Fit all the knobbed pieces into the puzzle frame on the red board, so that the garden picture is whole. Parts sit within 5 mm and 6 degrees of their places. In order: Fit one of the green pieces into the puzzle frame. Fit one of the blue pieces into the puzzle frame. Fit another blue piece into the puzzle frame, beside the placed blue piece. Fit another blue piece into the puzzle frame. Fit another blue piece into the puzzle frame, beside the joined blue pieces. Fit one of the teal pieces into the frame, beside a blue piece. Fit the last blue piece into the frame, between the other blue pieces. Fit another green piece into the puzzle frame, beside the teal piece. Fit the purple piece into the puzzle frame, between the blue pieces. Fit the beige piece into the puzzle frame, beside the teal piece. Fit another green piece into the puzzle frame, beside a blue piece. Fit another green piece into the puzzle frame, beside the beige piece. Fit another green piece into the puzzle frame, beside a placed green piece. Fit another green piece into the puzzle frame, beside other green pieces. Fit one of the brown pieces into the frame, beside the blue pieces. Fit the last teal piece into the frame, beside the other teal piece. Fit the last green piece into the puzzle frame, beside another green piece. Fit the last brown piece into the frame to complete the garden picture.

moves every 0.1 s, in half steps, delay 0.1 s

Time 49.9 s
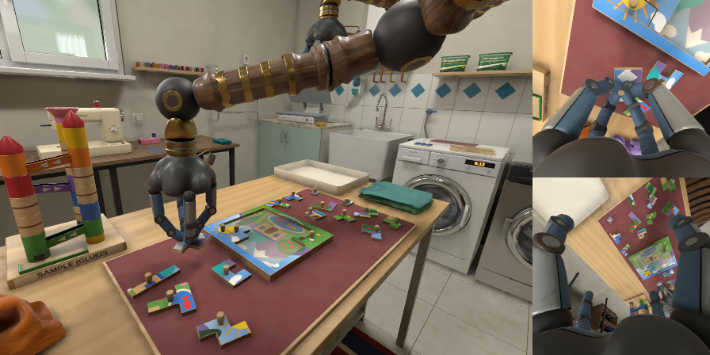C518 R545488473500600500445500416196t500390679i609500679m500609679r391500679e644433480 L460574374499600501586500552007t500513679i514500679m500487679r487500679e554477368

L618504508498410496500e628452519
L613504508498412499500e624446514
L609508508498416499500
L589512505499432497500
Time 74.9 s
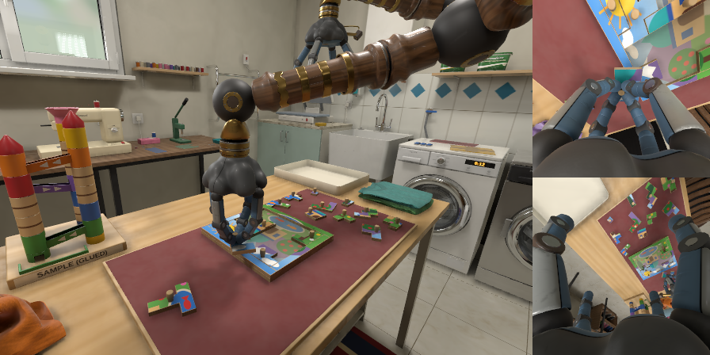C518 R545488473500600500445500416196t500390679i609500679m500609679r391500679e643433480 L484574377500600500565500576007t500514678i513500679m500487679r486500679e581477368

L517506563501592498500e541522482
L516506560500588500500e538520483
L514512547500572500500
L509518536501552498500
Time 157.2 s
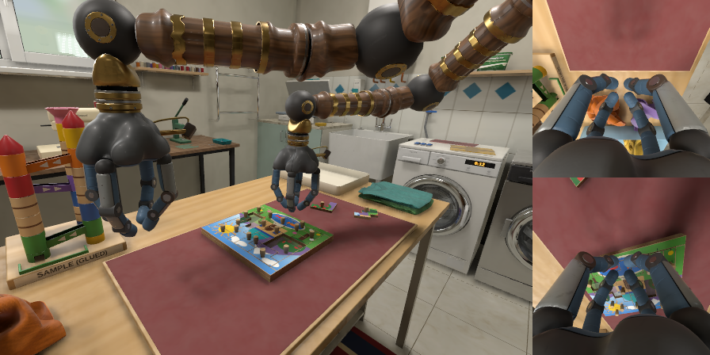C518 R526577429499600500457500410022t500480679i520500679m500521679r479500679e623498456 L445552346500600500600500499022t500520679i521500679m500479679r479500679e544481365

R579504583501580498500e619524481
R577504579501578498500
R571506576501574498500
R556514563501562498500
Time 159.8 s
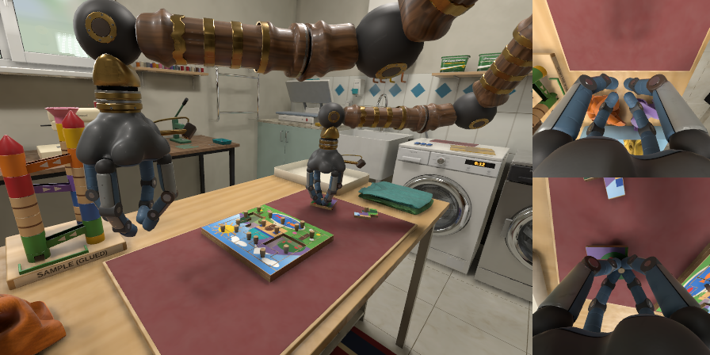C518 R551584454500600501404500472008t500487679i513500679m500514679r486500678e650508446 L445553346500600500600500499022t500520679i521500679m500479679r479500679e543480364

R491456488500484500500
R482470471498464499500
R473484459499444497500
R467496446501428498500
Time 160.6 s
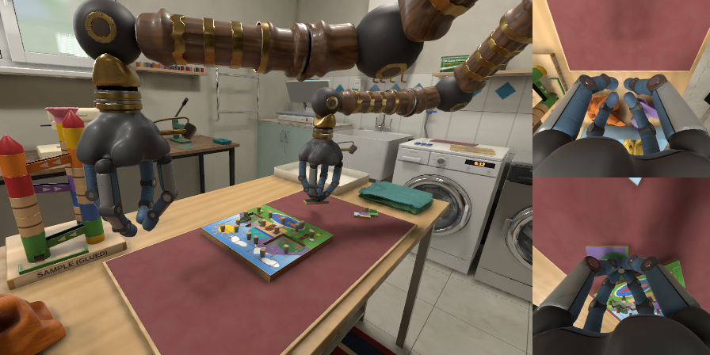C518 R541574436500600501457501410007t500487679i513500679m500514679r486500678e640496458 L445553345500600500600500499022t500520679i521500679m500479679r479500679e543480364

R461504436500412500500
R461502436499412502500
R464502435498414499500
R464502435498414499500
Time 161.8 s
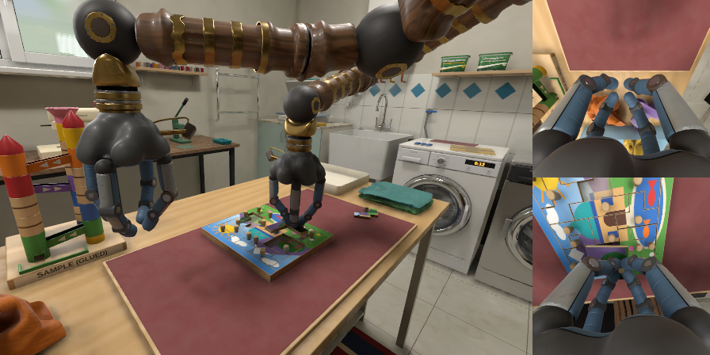C518 R518576395501600501600500494007t500487679i513500679m500514679r486500678e587473461 L445553345500600500600500499022t500520679i521500679m500479679r479500679e544480364

R492526493499490502500
R498526499
R498524499
R496516500
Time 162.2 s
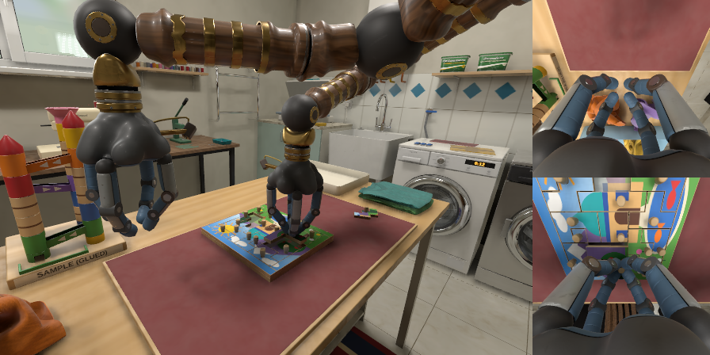C518 R518581394500600501600500498007t500487679i513500679m500514679r486500678e586475460 L445552346500600500600500499022t500520679i521500679m500479679r479500679e544480365

R496508500500500500500
hold
R497504501
hold
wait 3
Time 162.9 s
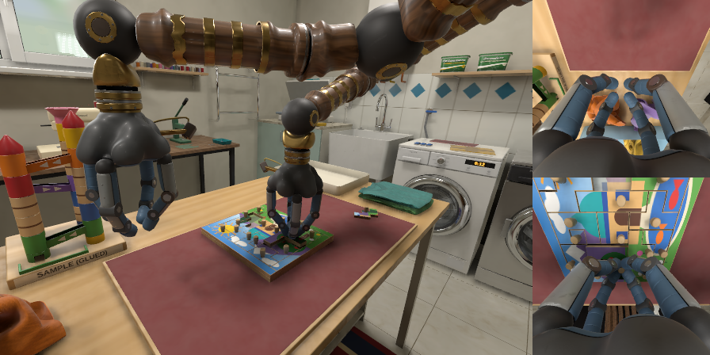C518 R518582394500600500600500498007t500487679i513500679m500514679r486500678e587476459 L445552345500600500600500499022t500520679i521500679m500479679r479500679e544480364

R497506501500498500500
R496508502
R496510502
R497512501r513499493
R497514498
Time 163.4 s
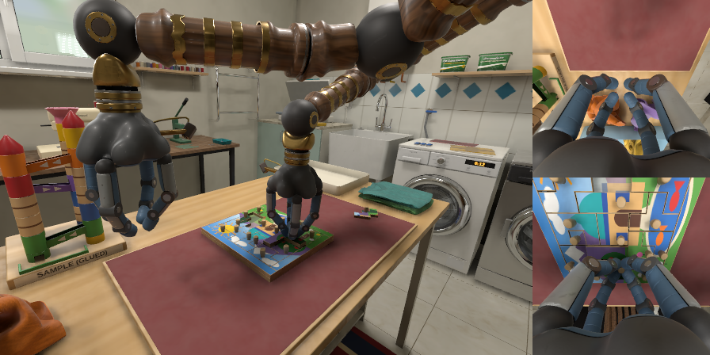C518 R518583394499600500600501499007t500487679i513500679m500514679r486500678e587476459 L445552345500600500600500499022t500520679i521500679m500479679r479500679e544480364

R497514498
R498512499
R497510501
hold
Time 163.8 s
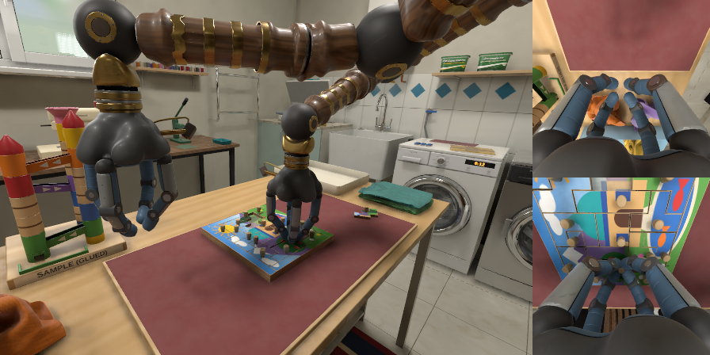C518 R518585394500600500600500499007t500487679i513499679m500514679r486500678e587477459 L445553345500600500600500499022t500520679i521500679m500479679r479500679e544480364

hold
Rt500508496i489500494m501489494r510500495
R497504501t500503498i496500498m500496498r504500498
Rt500499500i501500500m500501500r499500500
Rt500499500i501500500m500501500r499500500
Rt500498500i502500500m500502500r498500500
R496504500t500498500i502500500m500502500r498500500
R497496498t500494500i506500500m500505500r495500500
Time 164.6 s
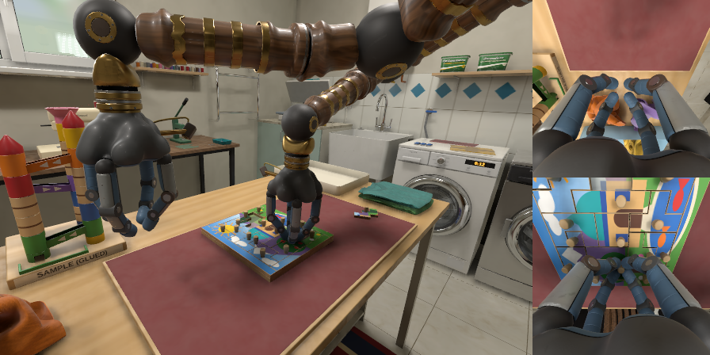C518 R518585394499600500600501499011t500485679i515500679m500516679r484500679e587477459 L445553345500600500600500499022t500520679i521500679m500479679r479500679e544480364

R498488499r495500500
R499478502501502498500m500503500r497500500
R502472504501506498500
R515476513500520500500
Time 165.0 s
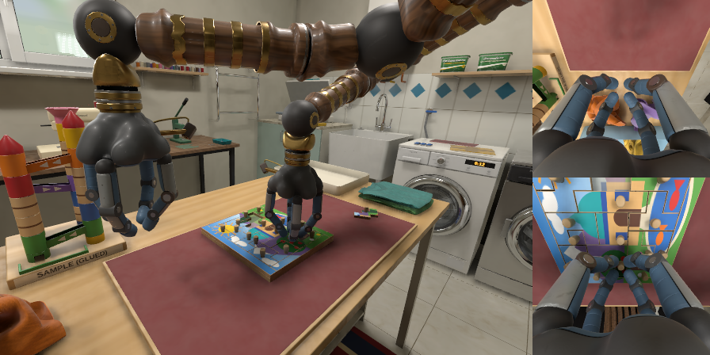C518 R518581394500600501600500498022t500480679i520500679m500521679r479500679e587475460 L445552345500600500600500499022t500520679i521500679m500479679r479500679e544480364

R531484527498538499500
R550492541498558499500
R566500550500574500500
R572504555500582500500
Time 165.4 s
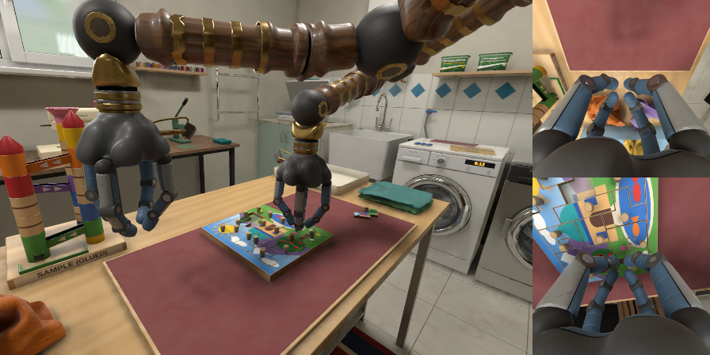C518 R527577401499600500593501463022t500479679i521500679m500521679r479500679e605478465 L445553345500600500600500499022t500520679i521500679m500479679r479500679e544480365

R572504555501584498500
R573502558501584498500
R574504556501586498500
R574504556501586498500
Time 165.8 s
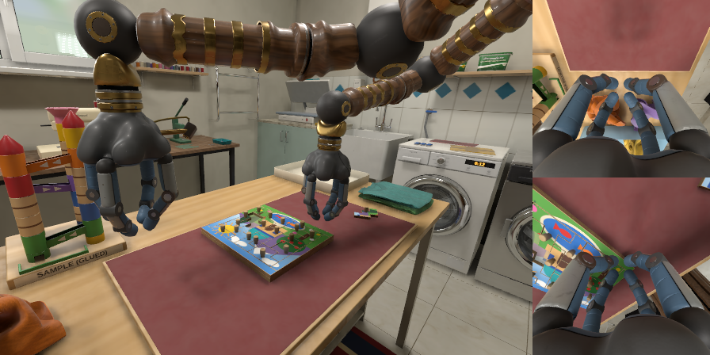C518 R544577414499600500551501414022t500479679i521500679m500521679r479500679e633485465 L445552346500600500600500499022t500520679i521500679m500479679r479500679e544480364

R574504556499584497500
R573504558499584497500
R573504558501584498500
R573502558501584498500
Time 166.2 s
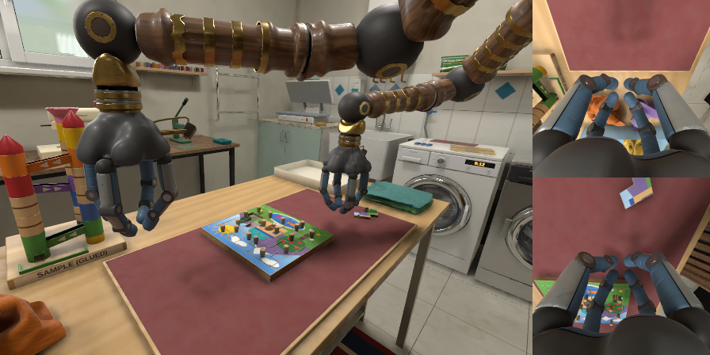C518 R559577425500600500496500400022t500479679i521500679m500521679r479500679e653489461 L445552345500600500600500499022t500520679i521500679m500479679r479500679e543480364

R574502556501584498500
R571504557501584498500e616520428
R567508552501578498500e601504441
R554514543501564498500e576468481
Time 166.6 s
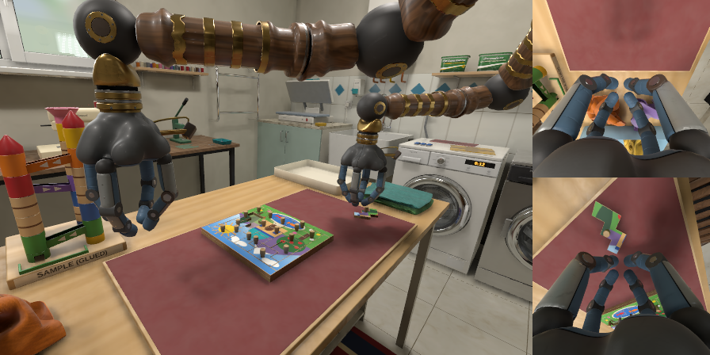C518 R576577438499600500436500423022t500479679i521500679m500521679r479500679e676494448 L445552345500600500600500499022t500520679i521500679m500479679r479500679e543480364

R538520534501546498500e554452506
R521530519501526498500e537470500
R507534508500510500500
R499532502500504500500
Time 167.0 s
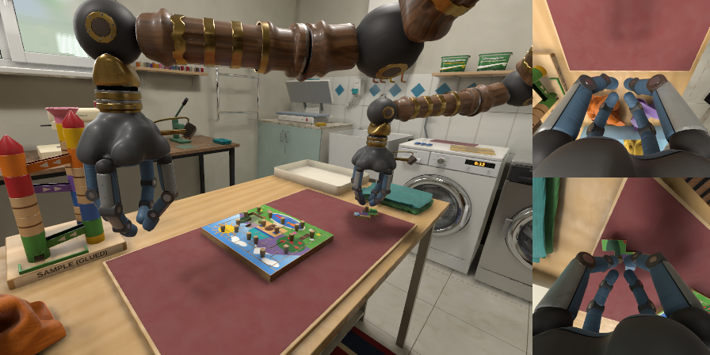C518 R586581445500600500412500452022t500479679i521500679m500521679r479500679e684490447 L445553345500600500600500499022t500520679i521500679m500479679r479500679e543481364

R497528501
R497518501
R497510501
R497506501
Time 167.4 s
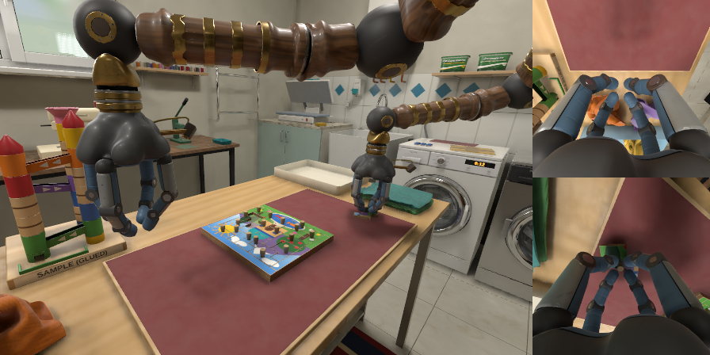C518 R586587446500600500411500454022t500479679i521500679m500521679r479500679e684492446 L445552345500600500600500499022t500520679i521500679m500479679r479500679e543481364

hold
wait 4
R499500502
hold
R497502501
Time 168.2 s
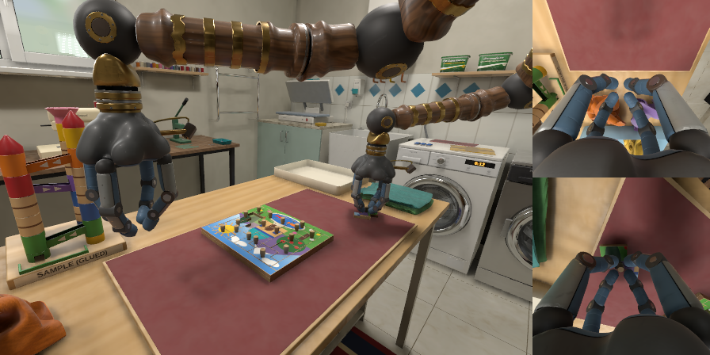C518 R586587446500600500411500453022t500479679i521500679m500521679r479500679e684491446 L445553345500600500600500499022t500520679i521500679m500479679r479500679e543481364

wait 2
R497504501t500506500i495500500m500495500r505500500
R496506502
R496506502t500506500i494500500m500494500r505500500
Rt500506500i494500500m500494500r505500500
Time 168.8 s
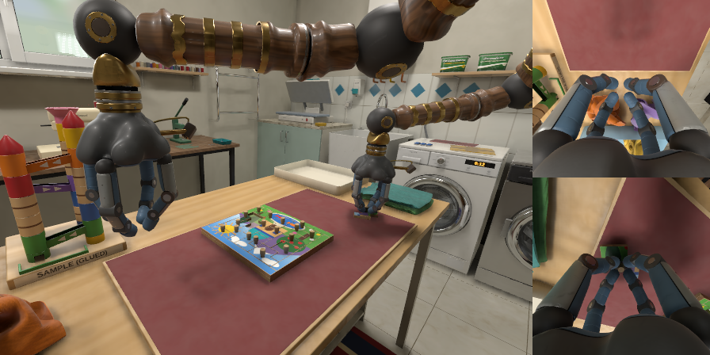C518 R586587446500600500411500453015t500484679i518500679m500518679r482500679e683492446 L445552345500600500600500499022t500520679i521500679m500479679r479500679e543481364

Rt500506500i494500500m500494500r505500500
Rt500501499i498500499m500499499r506500500
R497500501t500505497i494500496m500493496r505500497
R497496501t500509494i488500492m500487492r510500493
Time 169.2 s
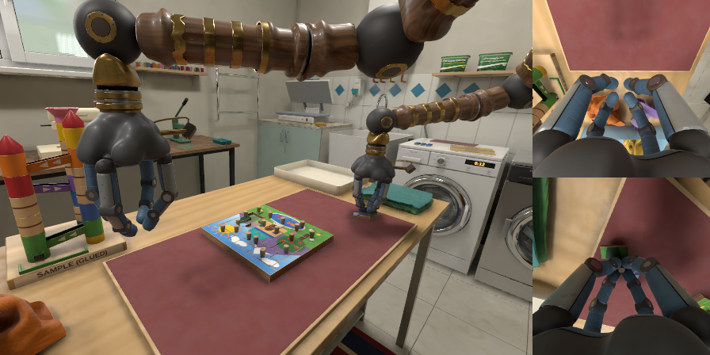C518 R586587446500600500411500453009t500487681i514500681m500515681r485500680e683492446 L445552345500600500600500499022t500520679i521500679m500479679r479500679e543481364

R497478501t500511494i484500491m500484491r513500491
R496462500t500509495i488500493m500487493r511500493
R486456496500496500500i488500494r510500494
R472456493498490499500
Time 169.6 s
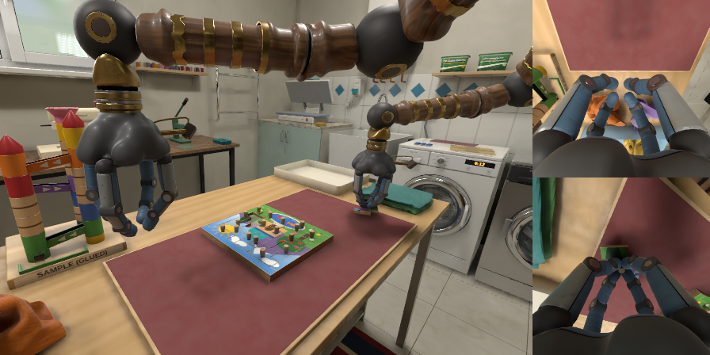C518 R586581446499600501412500453008t500488679i514500679m500515679r486500679e684489448 L445552345500600500600500499022t500520679i521500679m500479679r479500679e543481364

R444468486499482497500t500509495i487500493m500486492r512500493
R410482480501474498500
R386496473500466500500t500510495i486500492m501485492r513500493
R375502469500460500500t500510494
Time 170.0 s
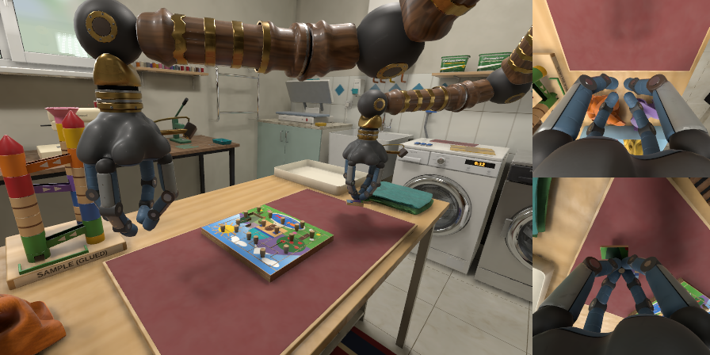C518 R574574443500600500418500442007t500488679i513500679m500515679r486500679e672489454 L445552345500600500600500499022t500520679i521500679m500479679r479500679e543481364

R371502467500458500500t500511494i485500491m501484491r514500492e392518518
R371502467500460500500i484500490m501483490r515500491e392520507
R371504467502460501500i484500491
R368504468501458503500e393516493
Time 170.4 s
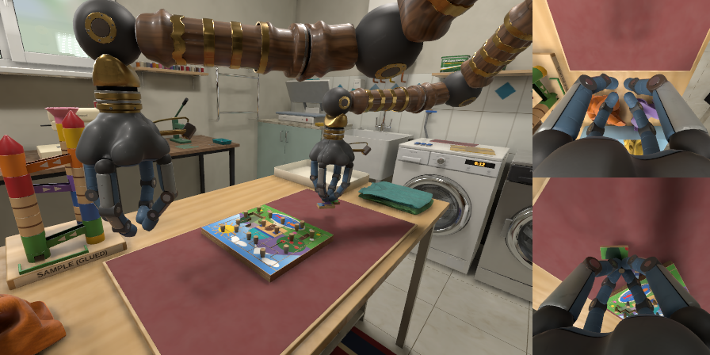C518 R547574436501600500440500420007t500488679i513500679m500515679r486500679e643492460 L445553346500600500600500499022t500520679i521500679m500479679r479500679e543480364

R371502471501460503500e408546463
R378502471501462503500e415558446
R381504470501464503500e412528461
R380506472503462502500e405504473
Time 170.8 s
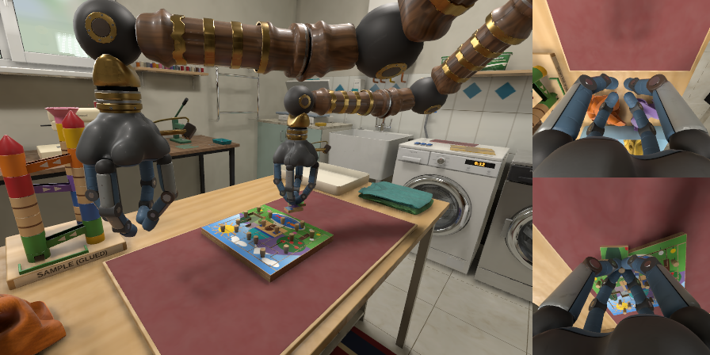C518 R519574429501600499467500405007t500488679i513500679m500514679r487500679e616500453 L445553345500600500600500499022t500520679i521500679m500479679r479500679e544481364

R385508475503464502500e410488480
R405514480501472503500
R433518489501480503500
R465524496501488503500
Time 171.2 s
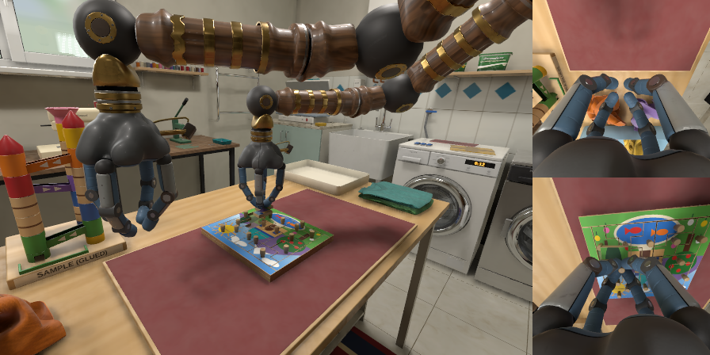C518 R495575422501600500493500400007t500488679i513500679m500514679r487500679e592497447 L444553345500600500600500499022t500520679i521500679m500479679r479500679e544481365

R486528501
R496526502
R499522502
R498516503
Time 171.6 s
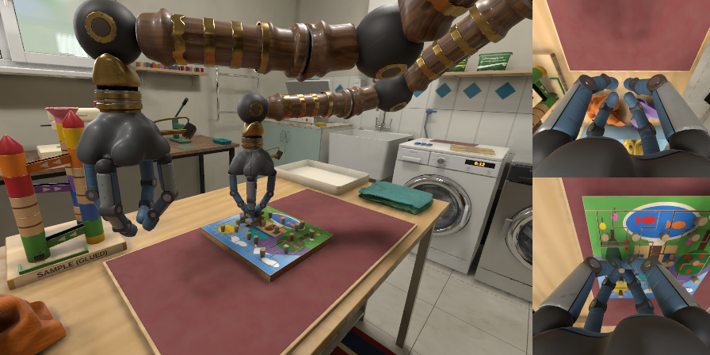C518 R491580421500600500498500400007t500488679i513500679m500514679r487500679e588498445 L445552345500600500600500499022t500520679i521500679m500479679r479500679e544481365

hold
hold
R496504500
hold
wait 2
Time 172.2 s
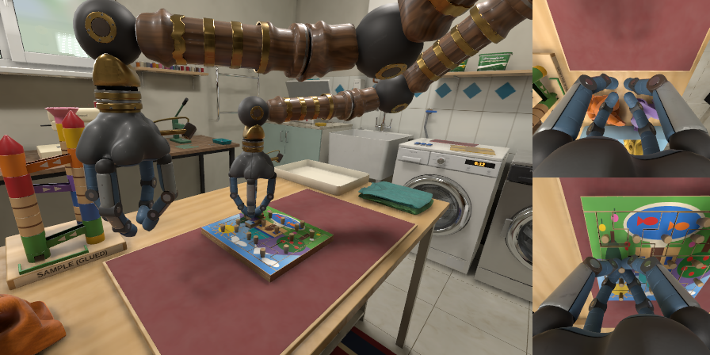C518 R491582422500600500498500400007t500488679i513500679m500514679r487500679e588498445 L445553345500600500600500499022t500520679i521500679m500479679r479500679e544481365

hold
hold
hold
R496504500
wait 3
R497506501
R496506502
R495510501500502500500
R496512500
R497514498
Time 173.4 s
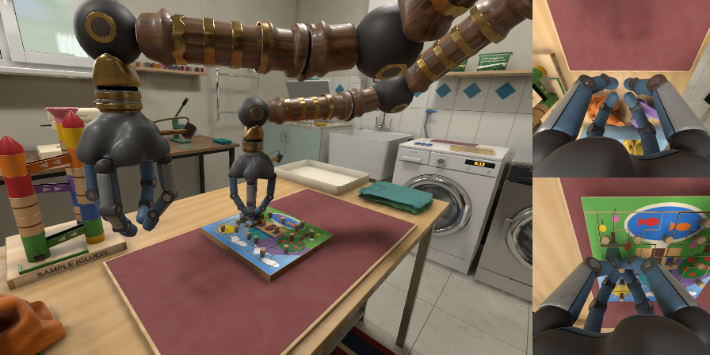C518 R491582422500600500497500400007t500488679i513500679m500514679r487500679e588498444 L445552345500600500600500499022t500520679i521500679m500479679r479500679e544481365

R496516500
R496514500
R497512501
R497510501
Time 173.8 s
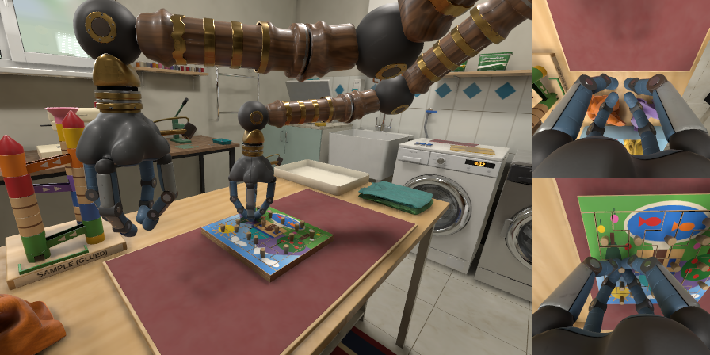C518 R490585422500600500497500400007t500488679i513500679m500514679r487500679e588499443 L445552345500600500600500499022t500520679i521500679m500479679r479500679e544481365

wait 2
R497506501t500507497i490500495m500490495r509500495
R497504501t500501499i498500499m500498499r502500499
Rt500499500i501500500m500501500r499500500
Rt500498500i501500500m500501500r499500500
Ri502500499m500502499r498500499
R496502500t500498499i502500499m500502499r498500499
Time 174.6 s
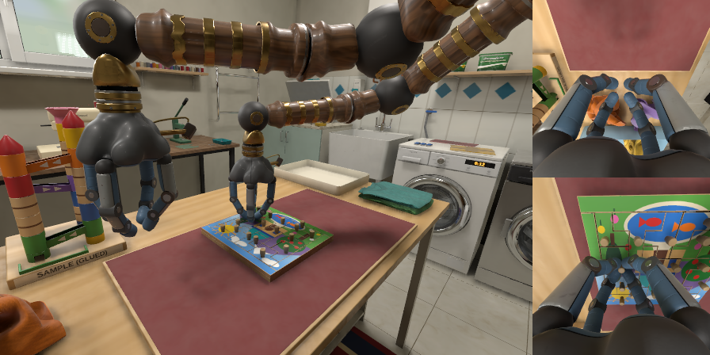C518 R491585422500600500497500400012t500486680i515500679m500517680r484500679e588499443 L445553345500600500600500499022t500520679i521500679m500479679r479500679e544481365

R496488500t500493499i507500499m500506499r493500499
R496470500i505500500m500505500r495500500
R496456500t500496500m500503500r497500501
R496452500
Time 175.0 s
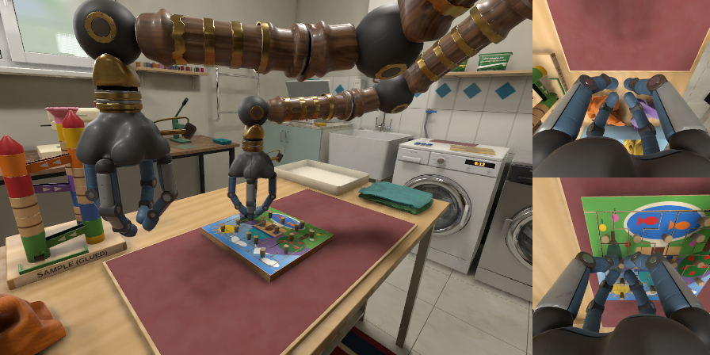C518 R491580422500600500497500400022t500479679i520500679m500521679r479500678e588499444 L445553346500600500600500499022t500520679i521500679m500479679r479500679e544481365

R496464500m500499500
R498484499
R496496500
hold
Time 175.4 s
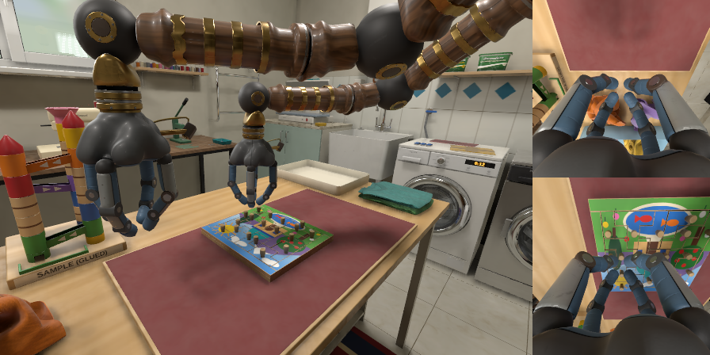C518 R491573422500600500497500400022t500479679i520500679m500521679r479500679e589496447 L445552345500600500600500499022t500520679i521500679m500479679r479500679e544481365

R496504500
hold
Rt500497500i503500500m500503500r497500500
R499500502t500492500i509500500m500508500r492500500
R502496504t500487500i514500500m500514500r486500500
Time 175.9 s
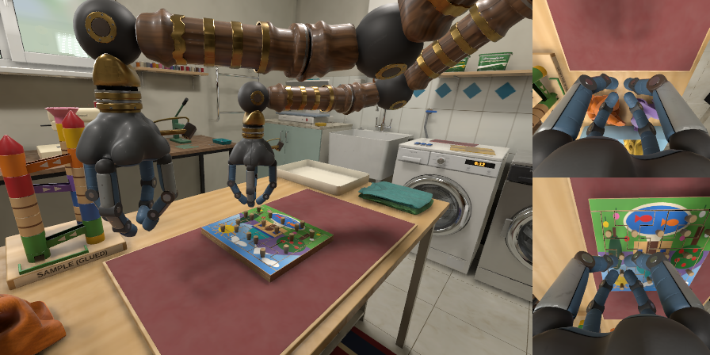C518 R491572422500600500497500400028t500476679i523500679m500523679r477500679e589496447 L445553345500600500600500499022t500520679i521500679m500479679r479500679e544481365

R510482506t500484500i517500500m500517500r483500500e527492521
R521466512t500483500i518500500m500519500r482500500
R533448519t500482500i519500500m500519500r481500500
R543436522t500485500i516500500m500516500r484500500
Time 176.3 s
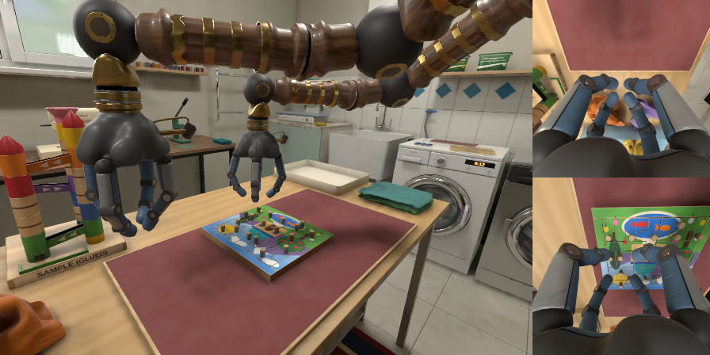C518 R495566424499600500497500400064t500458679i541500678m500541679r459500679e592494450 L445553345500600500600500499022t500520679i521500679m500479679r479500679e544480365

R546430524r489500500
R544430523
R535442520
R524460514
